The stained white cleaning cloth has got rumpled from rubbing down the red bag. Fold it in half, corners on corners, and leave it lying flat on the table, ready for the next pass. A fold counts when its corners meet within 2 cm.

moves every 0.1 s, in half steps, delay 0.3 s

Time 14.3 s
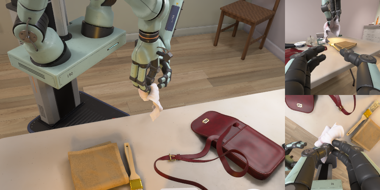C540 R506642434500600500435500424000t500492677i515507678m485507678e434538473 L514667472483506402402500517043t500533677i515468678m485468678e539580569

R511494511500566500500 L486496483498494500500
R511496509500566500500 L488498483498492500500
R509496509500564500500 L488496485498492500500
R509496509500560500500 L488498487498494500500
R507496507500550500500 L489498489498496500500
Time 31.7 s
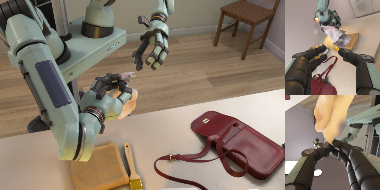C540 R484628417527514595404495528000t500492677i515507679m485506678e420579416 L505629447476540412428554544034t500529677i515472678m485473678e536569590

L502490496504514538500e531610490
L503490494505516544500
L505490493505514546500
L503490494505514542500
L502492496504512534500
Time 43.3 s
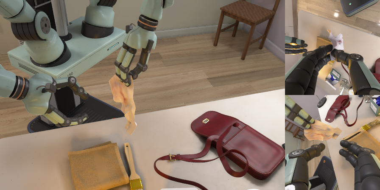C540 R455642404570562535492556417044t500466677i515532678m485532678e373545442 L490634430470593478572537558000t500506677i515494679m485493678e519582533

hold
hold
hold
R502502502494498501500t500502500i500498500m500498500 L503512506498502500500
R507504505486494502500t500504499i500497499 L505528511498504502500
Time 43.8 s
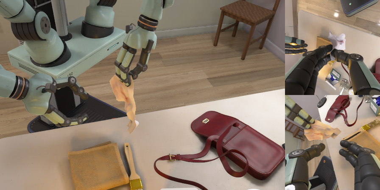C540 R455642404570562535492556417044t500466677i515532678m485532678e373545442 L490634430470593478572537558000t500506677i515494679m485493678e519582533

R513506509478490504500t500502500i500499500 L510544519496508504500e534528518
R517510510475488507500 L513554523496510504500e541538524
R519512512473488509500 L517562526496510504500
R520512514473486509500 L521562526494510505500
R522514514473484511500 L531560523493506507500
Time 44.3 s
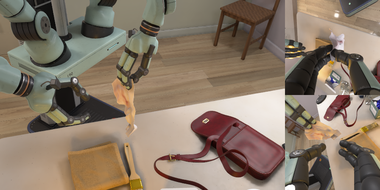C540 R457643405567567531495546411039t500469677i515530678m485530678e374543444 L492640433467592478574540554000t500506677i515495679m485493678e523585536

R524514513475484513500 L542556519493504509500
R526514513480484514500 L550552516491502509500
R524514513480482514500 L552550514491500511500e538556536
R526516513481482514500 L554548514491500511500e534556536
R528516515481482514500 L556548514491498511500e532560535
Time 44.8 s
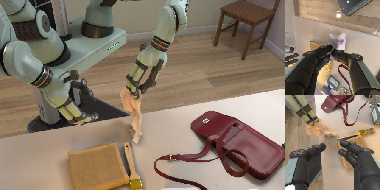C540 R463647408557579523505525403040t500468677i515531678m485530678e377540448 L500656439461588475575547547000t500506677i515495679m485493678e534595544

R530516513484482516500 L556546512489498511500e528556535
R530514513484482516500 L556544512489498511500e524554532
R532516512484482516500 L558544512489498511500
R532516512484482516500 L558542512489498511500
R534516512486482516500 L554542512491498511500
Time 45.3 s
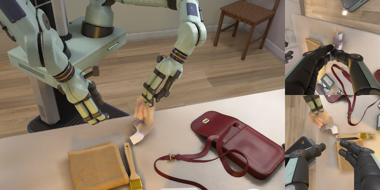C540 R469652412542589518519510402040t500468677i515531678m485530678e382540447 L513668442452581467569558544000t500506677i515495679m485493678e542610553

R533516510486482518500 L551542510491498511500
R533516510486482518500 L549540508491498511500
R534516512486482520500 L547536509493500511500
R534518512488484521500 L543534507495500509500
R533518510488484521500 L539532506495498507500
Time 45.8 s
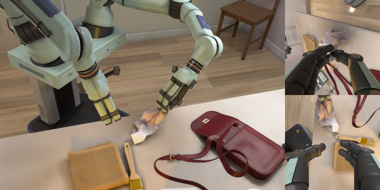C540 R477656414526596511534501406040t500468677i515531678m485530678e391542443 L527679444445573459561568539000t500506677i515495679m485493678e546623559

R533518510490486519500 L539532506497498506500
R531514511490486517500 L537528506497498506500
R525512507492488515500 L528524503497500506500
R519510506493490513500 L521518504
L510508503
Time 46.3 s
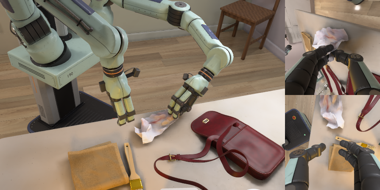C540 R486661417508600504547500412040t500468677i515531678m485530678e406547439 L539688446440566456556575536000t500506677i515495679m485493678e546632559

R502502502 L504502500500500500500
hold
hold
hold
hold
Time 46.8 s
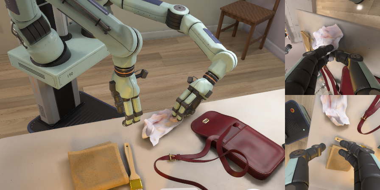C540 R489662418500600500552500415040t500468677i515531678m485530678e414549439 L542691447438564455554577535000t500506677i515495679m485493678e545635557

hold
hold
R504506504500490500500t500502500i500498500m500498500
R511514507500478500500i500499500m500499500
R519522510500466500500t500506498i500496499m500496499
R523526511500458500500t500502500i500498500m500499500
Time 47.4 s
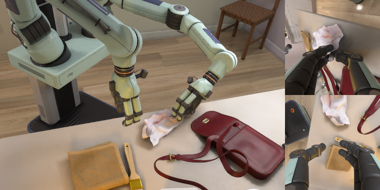C540 R489663418500600500552500415040t500468677i515531678m485530678e414549439 L542691447438564455554577535000t500506677i515495679m485493678e545635557

R526528515500452500500t500501500
R528532517500450500500t500506499i500495499m500496499e524526481
R528532517500450500500t500501500i500499500m500499500e524528481
R526534515500448500500t500502500i500498500m500498500e524528483
R528532517500448498500t500498501e525526487
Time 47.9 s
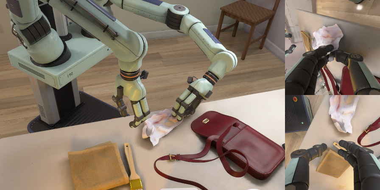C540 R493668421500600500576500435034t500472676i515528678m485528678e419553436 L542691447438564455554577535000t500506677i515495679m485493678e545635557

R528532517500450498500e527526487
R526532515500452500500e527526489
R524532513500454500500e525526489
R519530512500464500500e521524490
R515528508498474498500
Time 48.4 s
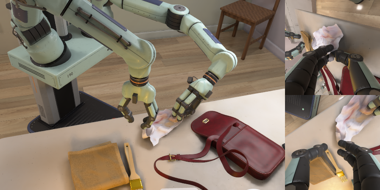C540 R501677425500600500597500476030t500474677i515526678m485526678e425560432 L542691447438564455554577535000t500506677i515495679m485493678e545635557

R509528505500484498500
R504528502
R500528500
R500526500
R500524500
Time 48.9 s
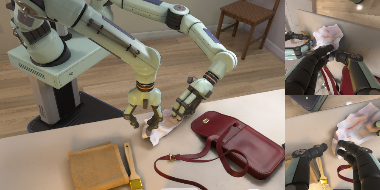C540 R505685428500600500600500505030t500473677i515526678m485526678e431566429 L542691447438564455554577535000t500506677i515495679m485493678e545635557

R498522500
R498518500
R500514500
R500508500
hold
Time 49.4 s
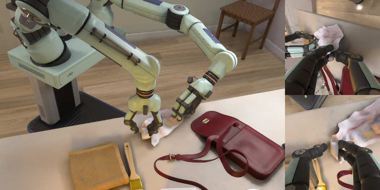C540 R505692428500600500600500506030t500473677i515526678m485526678e433570428 L542691447438564455554577535000t500506677i515495679m485493678e545635557

hold
Rt500504500i500497500m500497500
Rt500505500i500495500m500496500
Rt500505500m500496500
Rt500505500i500495500m500496500
Rt500505500i500495500m500496500
Rt500505500i500495500m500496500
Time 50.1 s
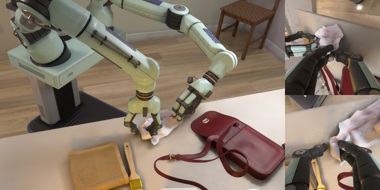C540 R505693427500600500600500506026t500476677i515523678m485524678e434571427 L542691447438564455554577535000t500506677i515495679m485493678e545635556

Rt500505500i500495500m500496500
Rt500505500i500495500m500496500
Rt500505500i500495500m500496500
Rt500505500i500495500m500496500
Rt500505500i500495500m500496500
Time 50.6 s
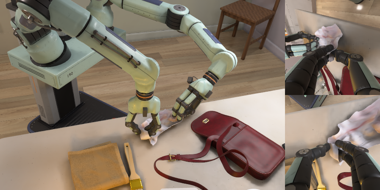C540 R505693427500600500600500506012t500483677i515516678m485518678e434571428 L542691447438564455554577535000t500506677i515495679m485493678e545635556

Rt500505500i500495500m500496500
Rt500505500i500495500m500495500
Rt500505500i500495500m500495500
Rt500505500i500495500m500495500
Ri500494499m500495500
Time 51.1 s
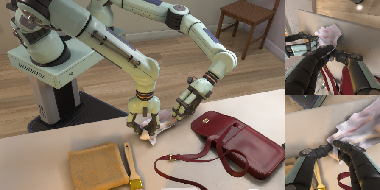C540 R505693427500600500600500506000t500489677i515510678m485514678e434571428 L542691447438564455554577535000t500506677i515495679m485493678e545635556

Rt500502499i500498499m500495500
Rm500494500
Rt500508497i500493498m500495498
Rt500516493i500487495m500490495
Rt500523488i500482491m500485491
Rt500524487i500481490m500483491
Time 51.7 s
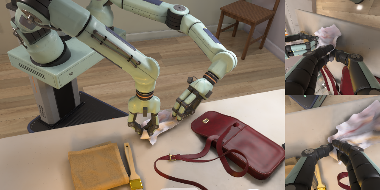C540 R505693428501600500600499506000t500492678i515508679m485508679e434570428 L542691447438564455554577535000t500506677i515495679m485493678e545635556

hold
hold
R498500500501498492500
R496500500504496483500
R492498499507494471500
R490496497510494463500
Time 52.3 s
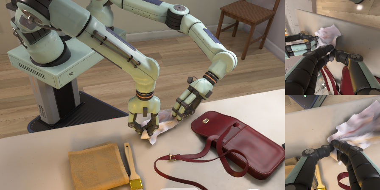C540 R505693428501600500600499506000t500494677i515506678m485507678e434571428 L542691447438564455554577535000t500506677i515495679m485493678e545635556

R488496497511492456500i500482492
R488496499511492454500
R488494499511492452500
R490494499511492452500e403534461
R490496499509492455500e409542462
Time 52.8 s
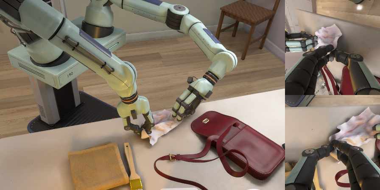C540 R504693427530595508595470510000t500494677i515505678m485507678e418568422 L542691447438564455554577535000t500506677i515495679m485493678e545635556

R490498499507492459500e413558460
R490500499506494463500
R490500499506494463500
R492500501506494465500
R494500499505496469500
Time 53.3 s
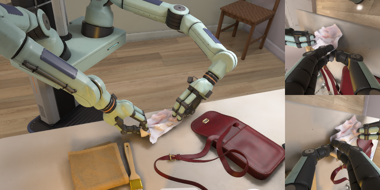C540 R502691428562577518576436513000t500494677i515505678m485507678e396576413 L542691447438564455554577535000t500506677i515495679m485493678e545635557

R494500499505496473500
R496500500504498483500e445574492 L500500502
R498500498
R502498502500500498500
hold
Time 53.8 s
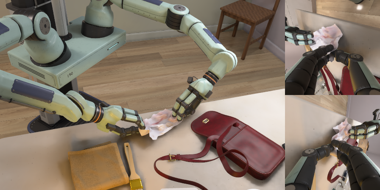C540 R501690428578559523557419513000t500494677i515505678m485507678e372603405 L542691447438564455554577535000t500506677i515495679m485493678e545635556

hold
hold
hold
hold
hold
hold
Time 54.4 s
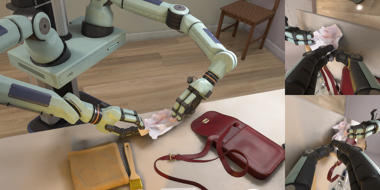C540 R501690427580556523555417512000t500494677i515505678m485507678e369606405 L542691447438564455554577535000t500506677i515495679m485493678e545635557

R498498500501500492500
R494496501504500483500
R488494499507500477500
R488492499509498473500e420640523
R488490499509500471500e424652537
R488490499509500469500e433652548
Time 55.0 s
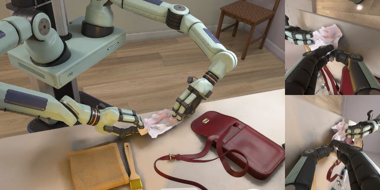C540 R500690428582551524550414511000t500494677i515505678m485507678e364613405 L542691447438564455554577535000t500506677i515495679m485493678e545635557

R488490497509500471500e446642554
R490492497507500473500e462624555
R492494499505500477500e476602551
R496496500e488562532
R500498500502500496500e497526512
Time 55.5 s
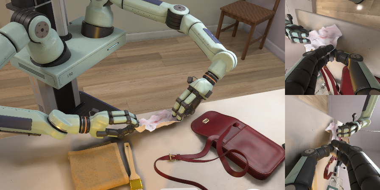C540 R497687427593525527525403504000t500494677i515505678m485506678e346649414 L542691447438564455554577535000t500506677i515495679m485493678e545635557

R500500502e500504502
hold
hold
hold
hold
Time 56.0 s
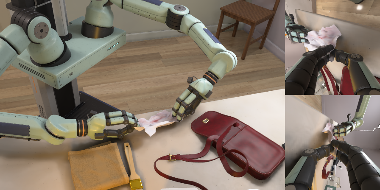C540 R496686427594517528518402502000t500494677i515505678m485506678e343662421 L542691447438564455554577535000t500506677i515495679m485493678e545635557

R498502498498500504500 L497500494500500498500
R498504498497500508500 L493500489
R496506498497500512500 L490500485500502496500
R494506497496500515500 L490500483499502494500
R496504496496500515500 L490500485499502494500
R496504496497500510500 L490500487500502496500
R498502498499500506500 L495500493
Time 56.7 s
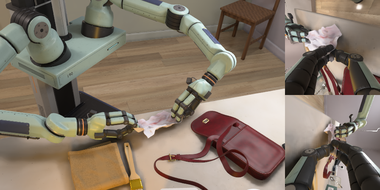C540 R496687427593523527523403503000t500494677i515505678m485506678e344656418 L541691445439565455555576535000t500506677i515495679m485493678e544635555

hold
hold
hold
hold
hold
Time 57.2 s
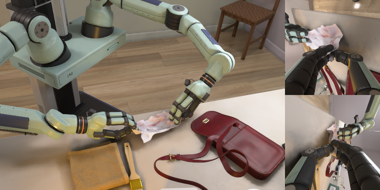C540 R495688426591531527530405505000t500494677i515505678m485507678e345645414 L539691442440567456558574534000t500506677i515495679m485493678e543634553

R500500500t500521488i500485492m500486493 Lt500479489i500518491m500516493
Rt500510493i500494495m500494496 Lt500490494i500508495m500507496
Rt500495498i500506499m500505499 Lt500505498i500494498m500495499
Rt500487500i500512500m500511501 Lt500513500i500488499m500490500
Rt500485501i500513501m500512502 Lt500514501i500487500m500488501
Rt500485502i500511502m500509502 Lt500511501i500490500
Rt500486502i500504501m500503501 Lt500504500i500496500m500497500
Rt500487501
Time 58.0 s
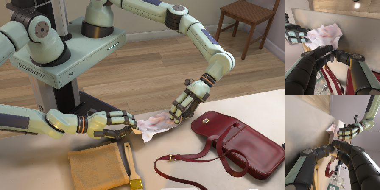C540 R495687426591531527530405505000t500492675i515510677m485510677e345645414 L539691442440567456558574534000t500510675i515491677m485490677e543634553

Rt500488502i500499500m500499500 Lt500499500m500501500
Rt500488501 Li500501500
hold
hold
Rt500489502
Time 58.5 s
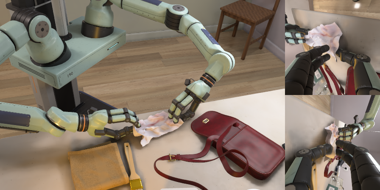C540 R495686427591532527532405506013t500483676i515518678m485518679e346641413 L539691442440567455558574534015t500520676i515482678m485482678e543634553

hold
hold
hold
L500500496
hold
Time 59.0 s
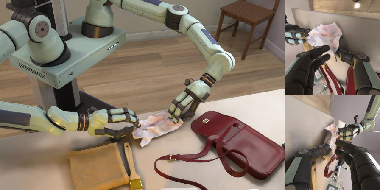C540 R495686427591533527532406506015t500480677i515518678m485518679e347640412 L539691442440567455558574534014t500519676i515483678m485482678e543634553

hold
Rt500492501
hold
Rt500491501m500501500 L500500500t500501500i500498500m500498500
R487514495t500487501i500504500m500504500 L504498504t500505500i500495500m500495500e501504508
R479516492t500483500i500507500m500508500 L511496511500500498500t500508500i500492500m500492500e506502513
R471514489502502498500t500482500i500507500 L516492516502500496500e508494517
R464516488502502502500t500482500 L520488520503498494500
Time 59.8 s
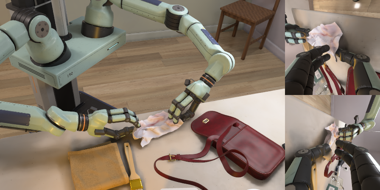C540 R495686426591533527532406506016t500480677i515518678m485518679e347640412 L539691442440567456558574534014t500519676i515483678m485482678e543634553

R464510488503502508500t500483500 L520482518505496491500
R471502489502502516500e488450501 L516478516509494489500
R481494494501504522500t500490499 L509476511511492487500
R494486497501504524500t500497499e531398486 L505478506511492487500
R500478500499504526500t500509500e545386489 L502480502511492489500
